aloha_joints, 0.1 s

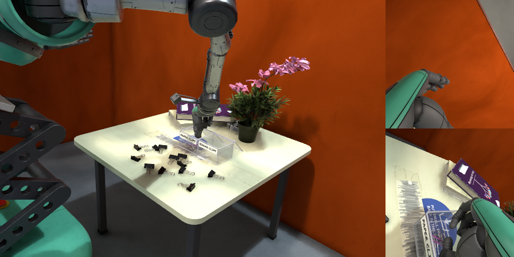R joints 124 42 -142 89 4 5 86, 623 -173 464, 6 6 -100, 63 77 9, 7, tips 18 31 106, 18 62 108, 6 43 74, -9 40 65, -22 38 59. L joints -35 53 37 119 24 37 123, 492 346 746, 45 -88 16, -87 -47 -15, 96, tips 15 12 123, 21 -106 124, 4 -106 125, -13 -107 122, -28 -104 102. Torso joints 23. Camera -134 -839 903, 68 62 -38, 69 -72 7
[-0.611, 0.923, 0.639, 2.076, 0.425, 0.652, 2.142, 1.00, 0.015, 0.012, 0.123, 0.021, -0.106, 0.124, 0.004, -0.106, 0.125, -0.013, -0.107, 0.122, -0.028, -0.104, 0.102, 2.156, 0.735, -2.472, 1.561, 0.069, 0.083, 1.505, 0.07, 0.018, 0.031, 0.106, 0.018, 0.062, 0.108, 0.006, 0.043, 0.074, -0.009, 0.040, 0.065, -0.022, 0.038, 0.059, 0.023]

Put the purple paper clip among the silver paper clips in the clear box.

[-0.612, 0.922, 0.639, 2.077, 0.425, 0.652, 2.142, 1.00, 0.015, 0.012, 0.123, 0.021, -0.106, 0.124, 0.004, -0.106, 0.125, -0.013, -0.107, 0.122, -0.028, -0.104, 0.102, 2.206, 0.757, -2.494, 1.609, 0.070, 0.074, 1.508, 0.08, 0.018, 0.030, 0.106, 0.018, 0.063, 0.108, 0.006, 0.044, 0.074, -0.009, 0.041, 0.065, -0.021, 0.039, 0.059, 0.023]
